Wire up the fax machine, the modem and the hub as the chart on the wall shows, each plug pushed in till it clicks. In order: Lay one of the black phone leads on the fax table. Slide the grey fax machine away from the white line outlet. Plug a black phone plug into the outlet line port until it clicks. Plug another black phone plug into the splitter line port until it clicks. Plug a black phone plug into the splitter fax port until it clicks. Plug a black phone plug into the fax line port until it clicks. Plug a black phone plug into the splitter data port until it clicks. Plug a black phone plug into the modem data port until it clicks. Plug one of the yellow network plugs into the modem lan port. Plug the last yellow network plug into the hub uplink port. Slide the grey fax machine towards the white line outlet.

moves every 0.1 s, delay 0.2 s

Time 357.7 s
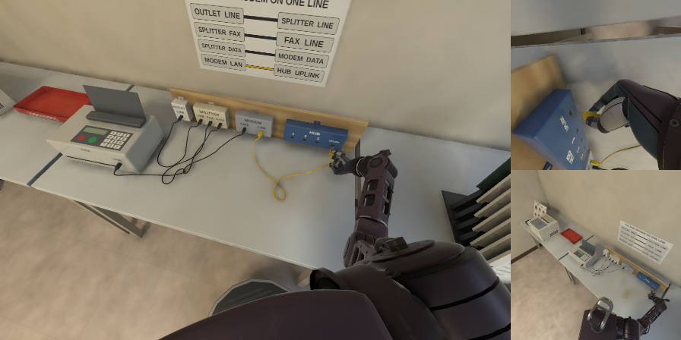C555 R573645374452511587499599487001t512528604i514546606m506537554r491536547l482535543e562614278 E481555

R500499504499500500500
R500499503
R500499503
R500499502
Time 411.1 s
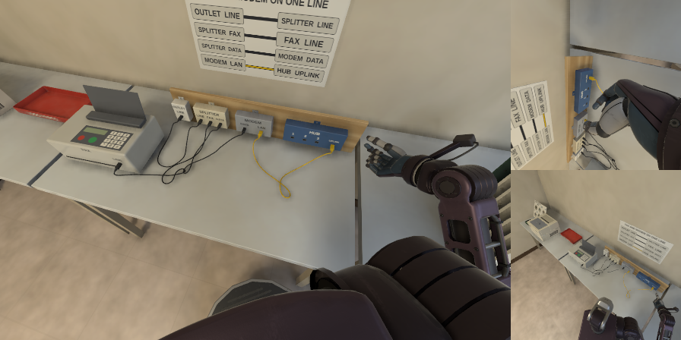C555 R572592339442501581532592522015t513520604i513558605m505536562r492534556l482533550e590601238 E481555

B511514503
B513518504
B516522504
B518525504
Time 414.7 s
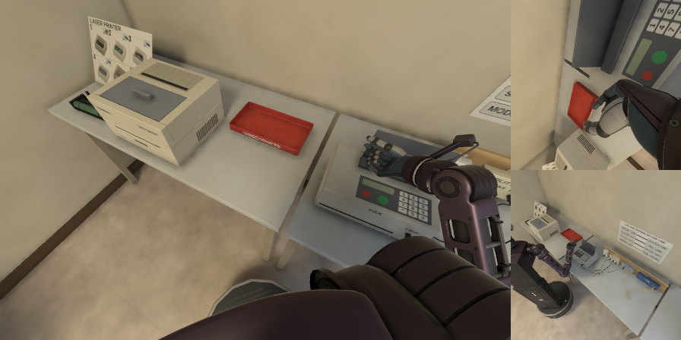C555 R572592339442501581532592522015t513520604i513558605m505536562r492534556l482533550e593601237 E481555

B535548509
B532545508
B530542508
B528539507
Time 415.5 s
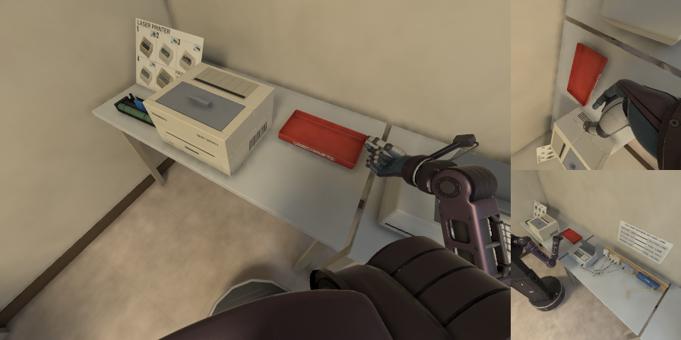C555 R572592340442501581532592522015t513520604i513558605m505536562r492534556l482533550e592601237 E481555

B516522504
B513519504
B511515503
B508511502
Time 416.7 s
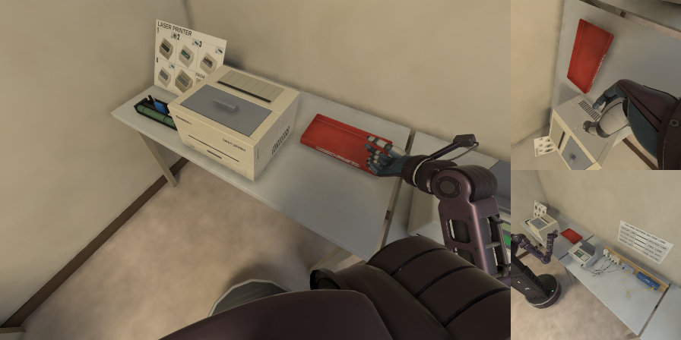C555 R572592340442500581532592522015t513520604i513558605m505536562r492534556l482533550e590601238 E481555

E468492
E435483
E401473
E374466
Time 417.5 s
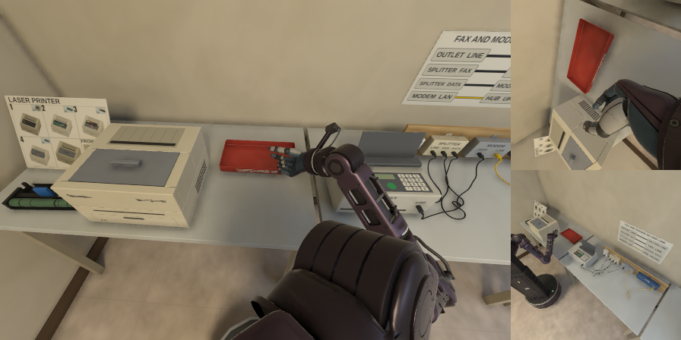C546 R504595359407501537515592536015t513520604i513558605m505536562r492534556l482533550e573603284 E448546

E423479
hold
hold
hold
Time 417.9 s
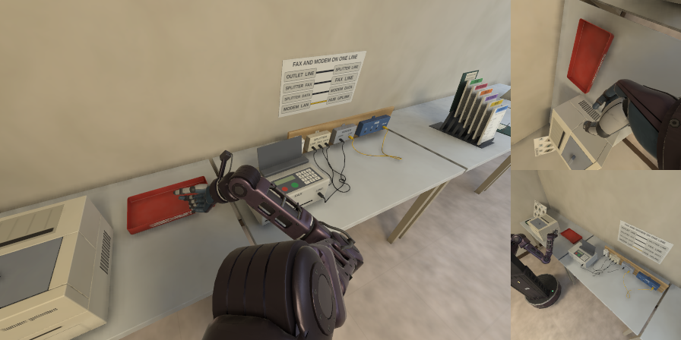C539 R448597346400501492497592539015t513520604i513558605m505536562r492534556l482533550e543606308 E422539

hold
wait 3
Rt500499501i500502501m500500501
Rt500493502i500510502m499500508r500499504l500500501
Rt500482501i500519501m498511528r499501521l501497511
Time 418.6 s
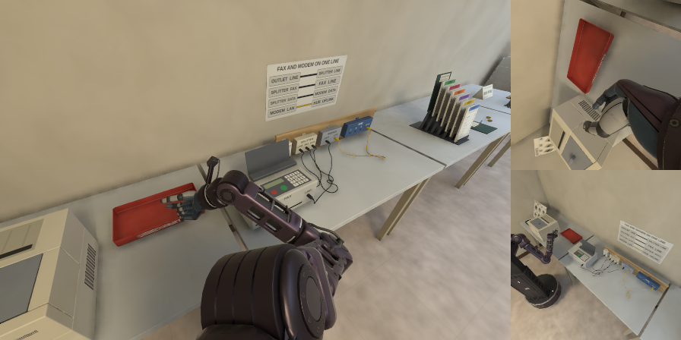C539 R443597344401501489496592539015t513520604i513558605m505536562r492534556l482533550e540606310 E420539

Rt500475499i503524499m498535539r497523542l499508532
Rt500477497i503519498m499546532r498546541l495535539
Ri504512497m500537513r499553522l493553523
Rm500523502r500531505
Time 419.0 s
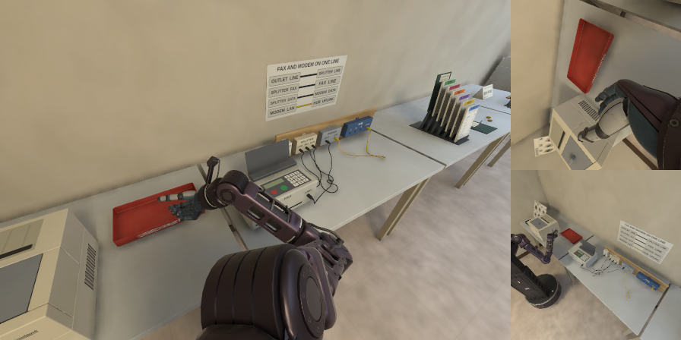C539 R443597344401501489496592539057t513499605i514581606m503557599r490543590l483534574e540606310 E420539

Ri502503499r500514498l499521495
Rm500506500r500507499l501508497
Rr500505499
R499501501502500500500l500503499
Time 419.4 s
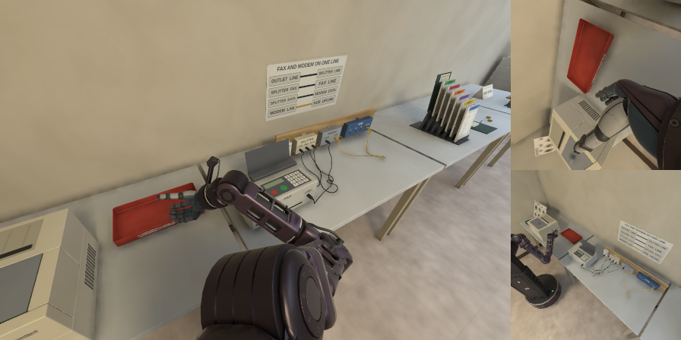C539 R443597344401501489496592539081t512490603i517586605m503588605r489586603l476583588e540606310 E420539

R499502505506500499500l499502499e498502499
R500505510512500497500e495505498
R501508516518499494500e492507497
R501512522524499491500e490510495
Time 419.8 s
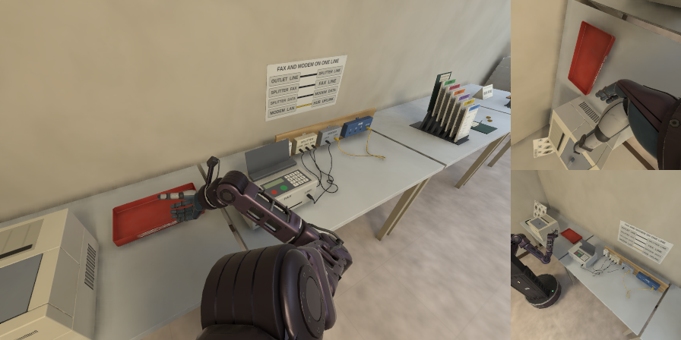C539 R443598344401501489496591541081t513489603i518587605m503590605r489590602l477587586e540606310 E420539

R502516527529498488500e487511494
R504520530533498484500e485514493
R507524533536497479500e482515491
R509527534537497474500e479516491
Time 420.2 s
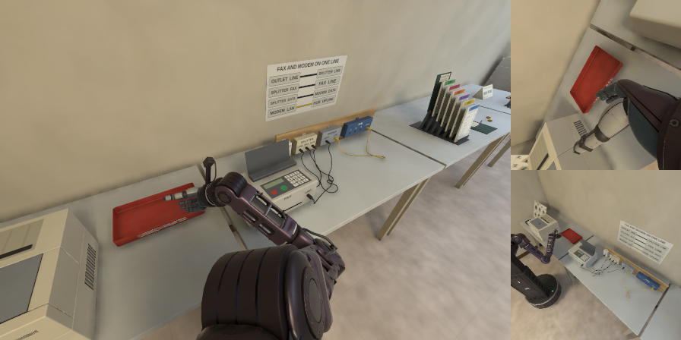C539 R444603354402517489505572569081t513489603i518587605m503590605r489590602l476588586e537609308 E420539

R510531534538495468500e475517490
R513533533537494462500e473517489
R515535530535493456500e470516489
R517535527532492452500e469515488
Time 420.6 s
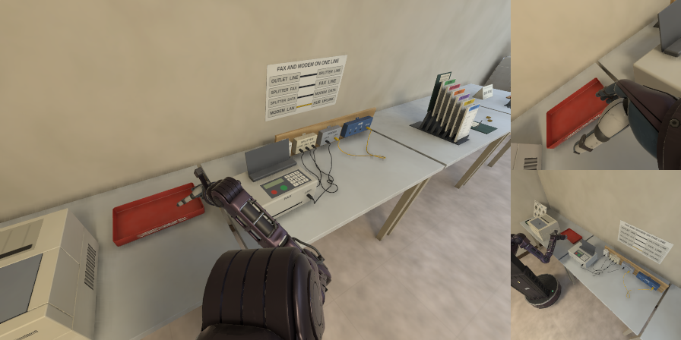C539 R449615367415553501518528594081t513489603i518588605m503590605r489590602l476588586e530615305 E420539

R518534523527491448500e467514488
R519532519523490445500e466512488
R519527513518489444500e466510489
R518522508514488444500e467509489
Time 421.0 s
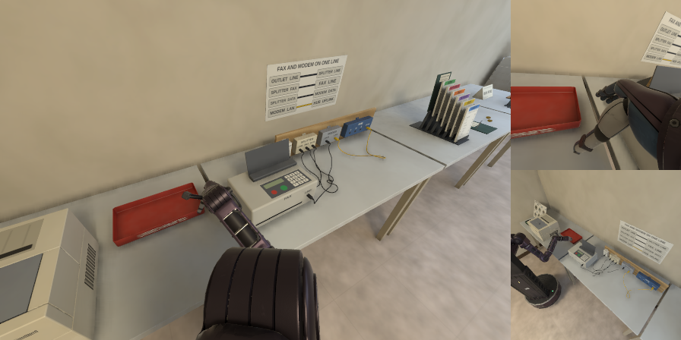C539 R457629378460589522508480598081t513489603i518588605m503590605r489590602l476588586e519621301 E420539

R516515504510489446500e468507489
R513510502507489448500e469505490
R509504500504490452500e471503492
R506501497501491456500e474502493
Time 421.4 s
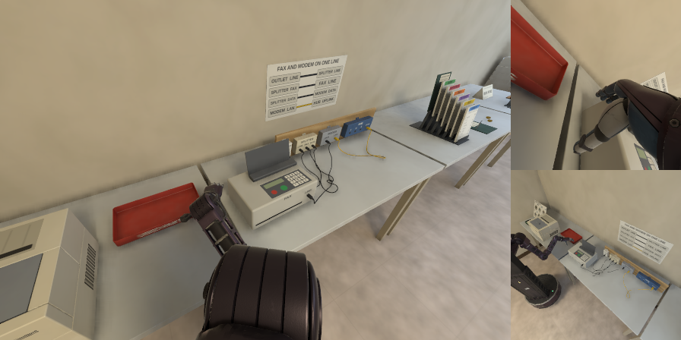C539 R466637382522591536474470592081t513489603i518588605m503590605r489590602l476588586e507624296 E420539

R504497496500493463500e478501494
R503496496499495469500e482500495
R501495497500496476500e486500496
R500497497499497483500e491500497
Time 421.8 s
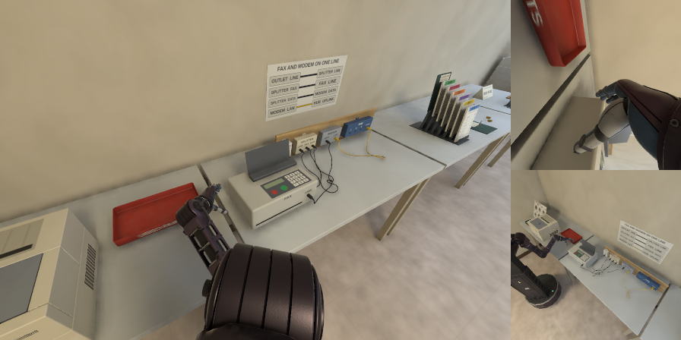C539 R470637381561567542453489587081t513489603i518588605m503590605r489590602l476588586e497625294 E420539

R499498498500498491500
hold
R500499499
R500499499500500500500
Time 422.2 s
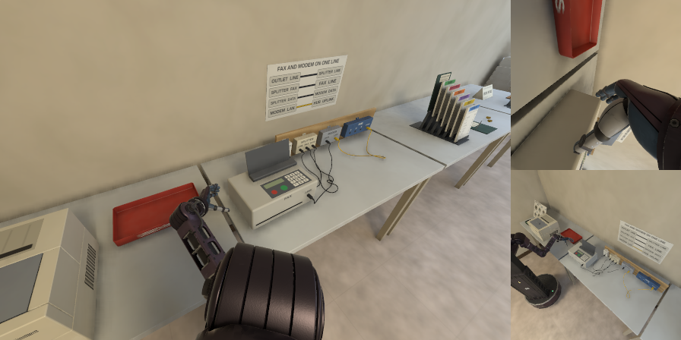C539 R470635381572554543448500586081t513489603i518588605m503590605r489590602l476588586e493625292 E420539

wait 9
R502502500
R503504501
R505508502
R506511502
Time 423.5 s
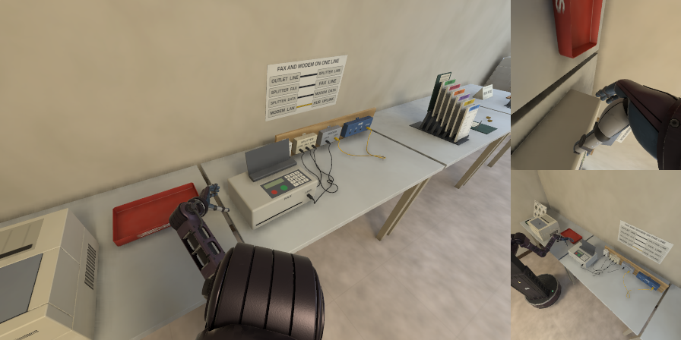C539 R470635381572554544448500586081t513489603i518588605m503590605r489590602l476588586e493625292 E420539

R508513503
R508514504
R510513505
R511511506
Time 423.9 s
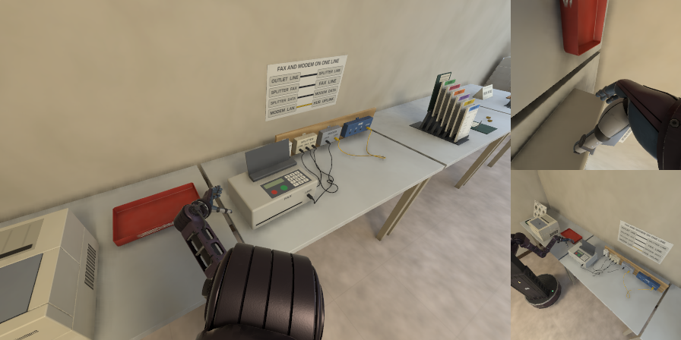C539 R472639382572554543448500586081t513489603i518588605m503590605r489590602l476588586e495625292 E420539

R513508507
R514506508
R515505508
R515504508
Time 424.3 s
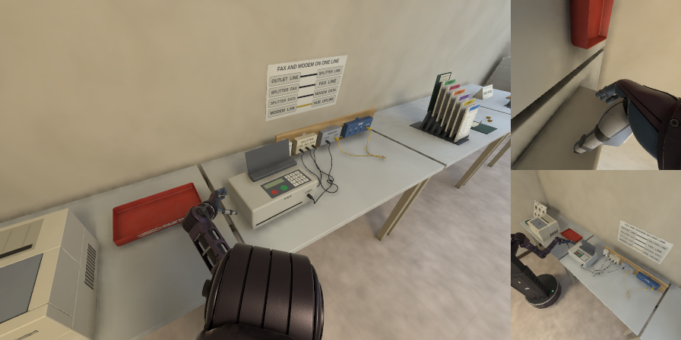C539 R476643384572554544448500586081t513489603i518588605m503590605r489590602l476588586e498625293 E420539

R516503508500495500500
R516501508500492500500
R518500510
R519500513499502500500
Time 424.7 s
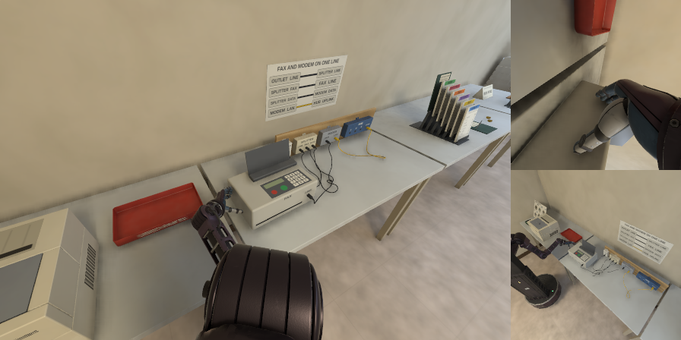C539 R482645388571554545447500585081t513489603i518588605m503590605r491591601l476588586e502625294 E420539

R523501516499507500500r497498502
R527502519500508500500t496503501r494496502
R530503521500508500500t494504501r492494503
R532503520500507500500t491505501m495496501r490490504
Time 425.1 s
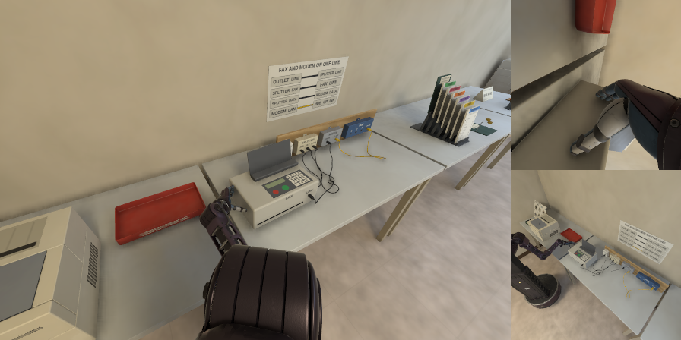C538 R485645391569554548443500582081t517487602i518588605m507591605r496595600l476588586e507624297 E420539

R534502520t489506502m494494502r490488505
R536502520t487508502m493492503r489485506
R534502518t486508502m495491503r490483506
R534501517t485509502m495490503r490482506
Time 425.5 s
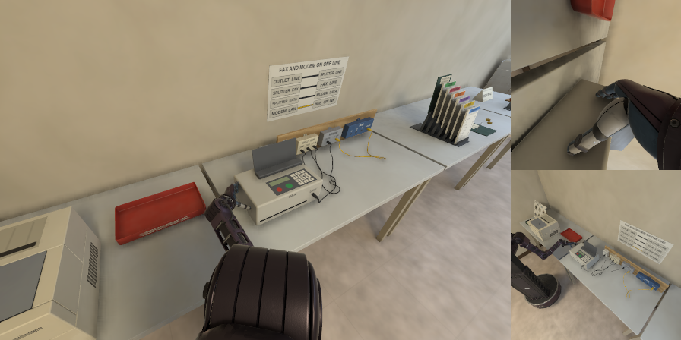C538 R491645395571554545447500584081t520486602i518588605m507595603r495598599l476588585e509623300 E420539

R534501516499502500500t484510502m495490502r491481506
R534501515t485511502m494491502r492480505
R532500514500501500500t485511502m495492501r492479505
R529501512t484511502r493480504
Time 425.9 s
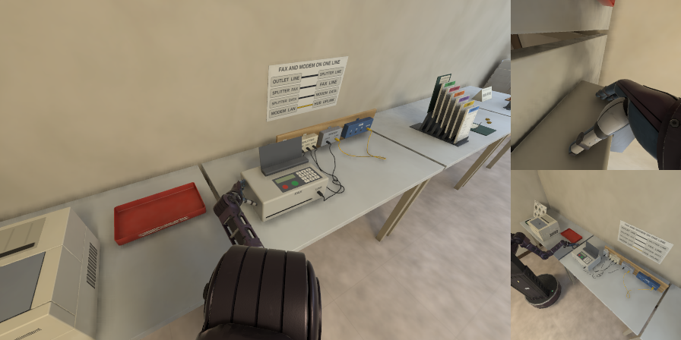C538 R496645399571554545447500585081t518486602i518588605m505592605r492597600l476588586e512622302 E420539

R524501510t484511501
R521501508t484511501m498498500r494483503
Rt484511500m499499500
Rt484511501m499500500
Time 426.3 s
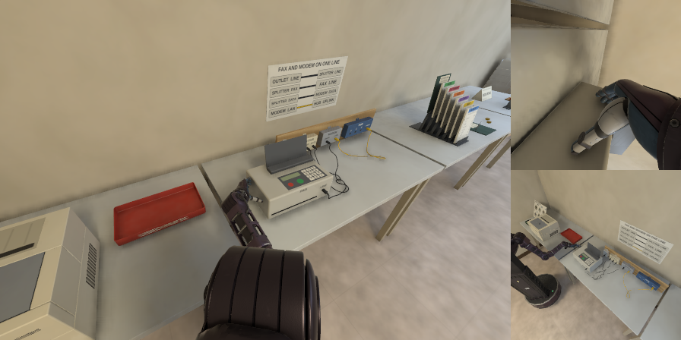C538 R501645402570554546445499584081t515488603i518588605m501585606r490591602l476588586e515621304 E420539

Rt485512501m500502500
R514500504m501504500r494484504
Rm502504499
Rm503503499
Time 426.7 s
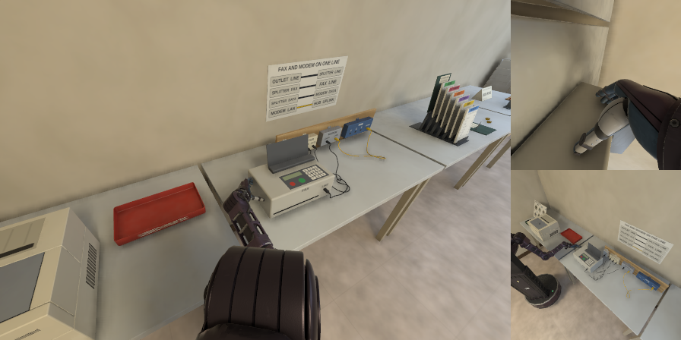C538 R502645403570554546446499584081t512489603i518588605m500585606r489590602l476588586e515620304 E420539

Rr495484503
Rt489509500r496484503
R513500504t490509500
R515500506499503500500
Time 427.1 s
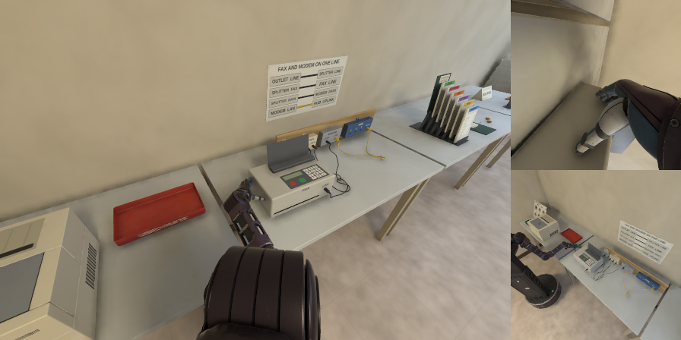C538 R503646403571554546446500584081t510490603i518588605m503589605r488590603l476588586e515620304 E420539

R518500509499505500500r496485502
R522500511499506500500
R526501513499506500500t492508501
R530501514499504500500
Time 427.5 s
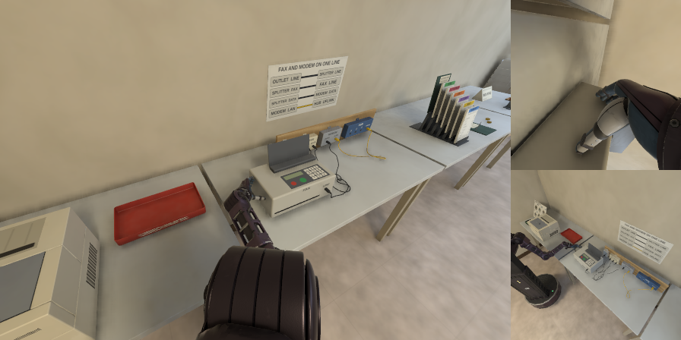C538 R504645404571554544447500585081t509491603i518588605m504590605r490589602l476588586e515620305 E420539

R533501515499502500500r493486503
R536502515499501500500t492507500
R537503514499500500500r492487503
R536502513500499500500t491506500r492488503
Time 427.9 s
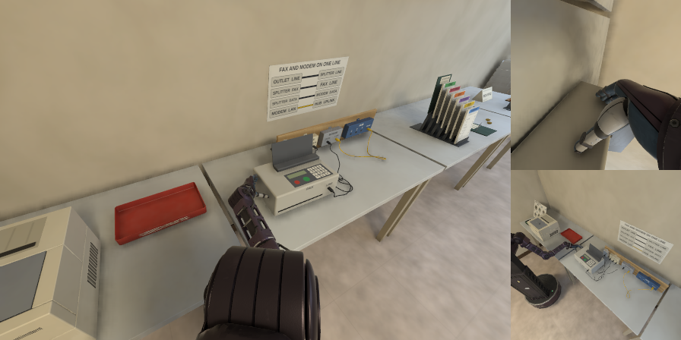C538 R509645407572554543449500586081t512491604i518588605m504590605r492588602l476588586e517619307 E420539

R536503513
R536502513499499501500t488507500r491489503
R535502513
R536502512499499500500t487507500
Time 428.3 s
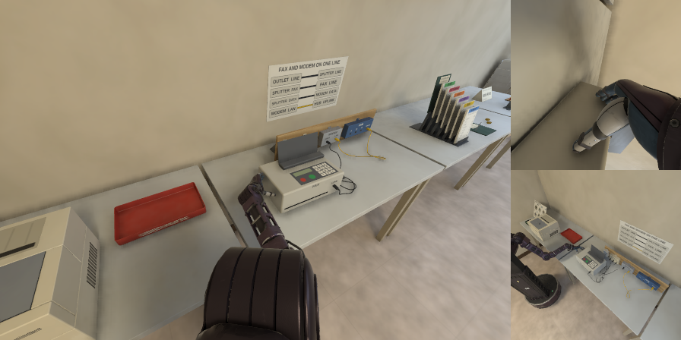C538 R515645410571553545447500585081t514490603i518588605m504590605r491588602l476588586e521617309 E420539

R534502512r492488503
R531502511
R527502509t488507500
R523502507
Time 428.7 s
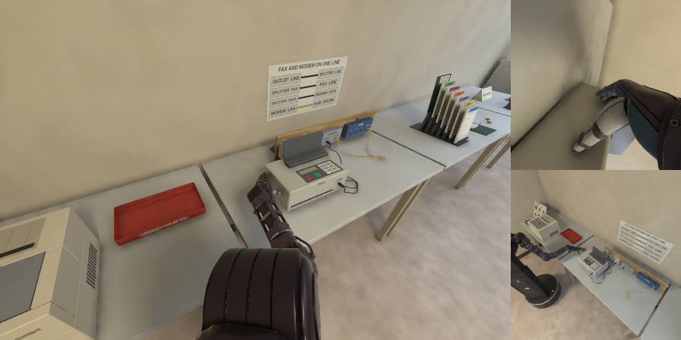C538 R522645413570554547445500583081t515489603i518588605m504590605r489590603l476588586e526615310 E420539

R520502506t489506500
Rt491506500r493487502
Rt492505500
Rt493505500r494487502
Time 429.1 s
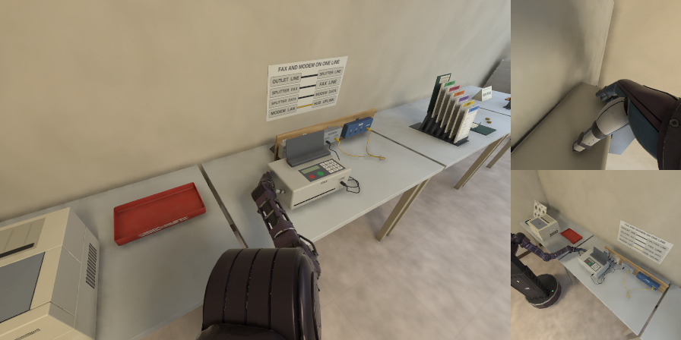C538 R525645414570554547444500583081t515490603i518588605m504590605r489591603l476588586e527613311 E420539

Rt494505500
Rt497505500
Rt496505500
Rt496504500r495486503
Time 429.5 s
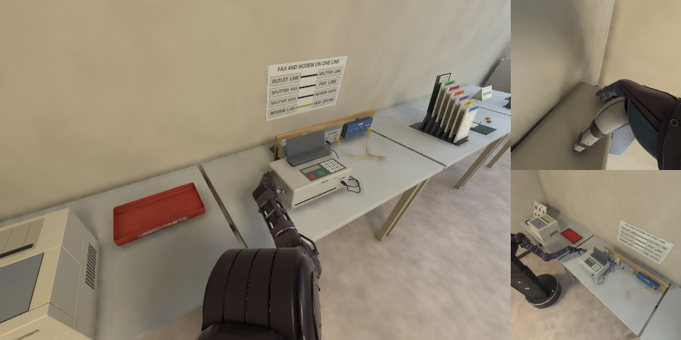C539 R525645414570554547444500583081t515490603i518588605m504590605r488591602l476588586e527613311 E420539

Rt499503500
Rt495504500r496486503
Rt495504501
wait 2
R506501499
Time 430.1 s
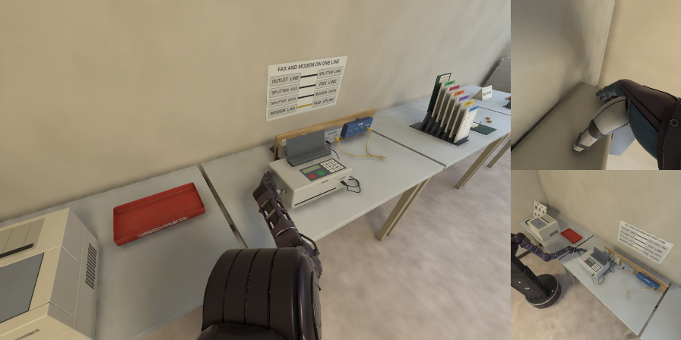C538 R525645414570554547444500583081t516490602i518588605m504590605r488590602l476588586e527613311 E420539

R501500497r497486503
R493499493
R485496490r498487503
R476488490500504502500t500498501
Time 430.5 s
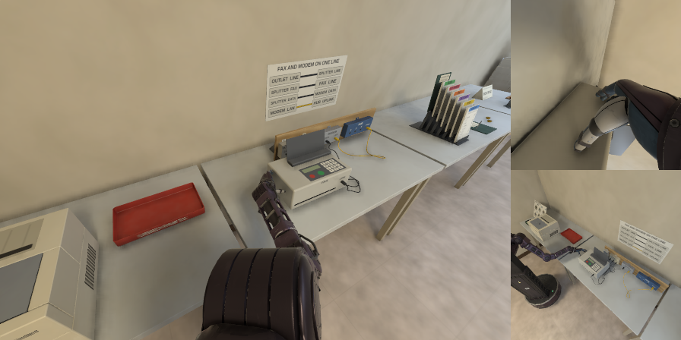C539 R524645413570554547444500583081t512492603i518588605m504590605r487588602l476588586e526613310 E420539

R470478493500505504500t501497500r501506499
R472463501499508506500t499497500r503509498
R478452510498510508500t501498499r503510498
R486445518498512509500t501499500r502507498
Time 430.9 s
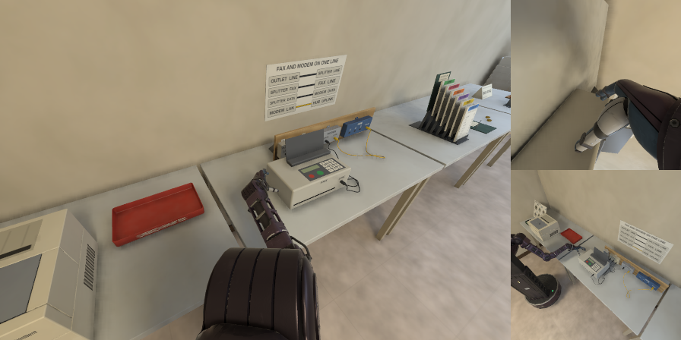C539 R515640410570556544448499585081t512491603i518588605m504590605r487581604l475588586e521615309 E420539

R491443522499513510500
R494444523499514510500
R496444523498513510500
R498444524498513510500
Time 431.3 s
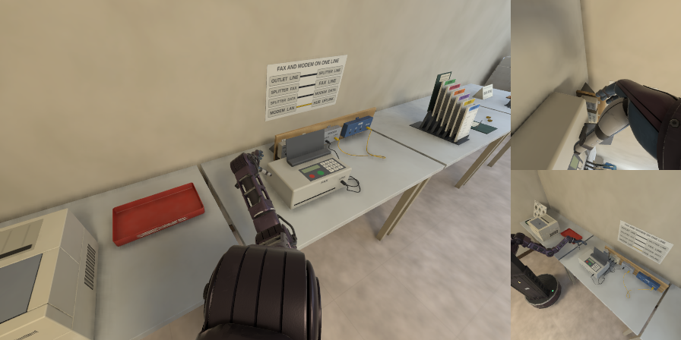C539 R510621417569565532462495592081t512489603i518588605m504590605r489590602l476588586e513610319 E420539

R499445524499512509500
R499452521499510508500
R500461517499508506500
R500473511500506504500
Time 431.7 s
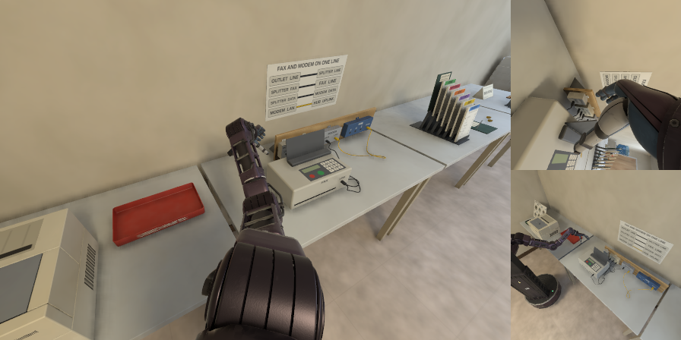C539 R509601426564574519479494598081t512490603i518588605m504590605r489590602l476588586e505595334 E420539

R500482506500504503500
R500491502500502502500
hold
hold
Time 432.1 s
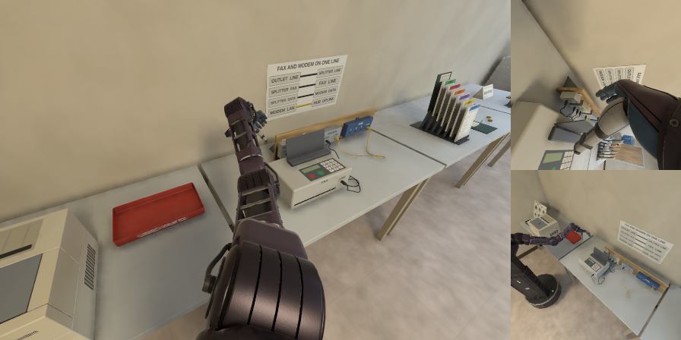C539 R509591430561578513487494599081t512490603i518588605m504590605r489590602l476588586e502582340 E420539

hold
hold
R499499499
hold
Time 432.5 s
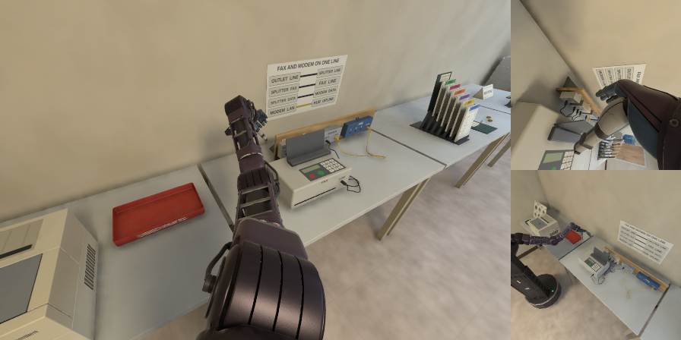C539 R509591430561578513487494599081t512490603i518588605m504590605r489590602l476588586e502581341 E420539

hold
hold
hold
hold
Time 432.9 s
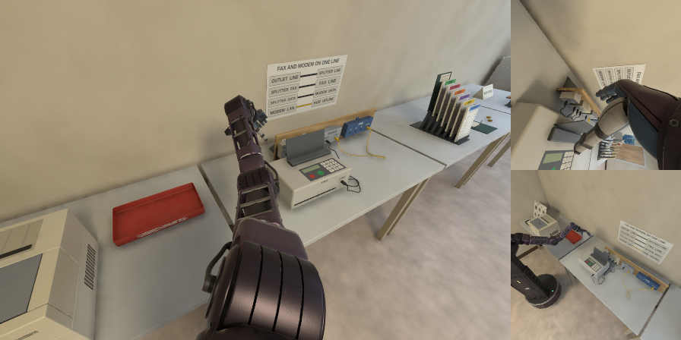C539 R509591430561578513487494599081t512490603i518588605m504590605r489590602l476588586e502581341 E420539

done
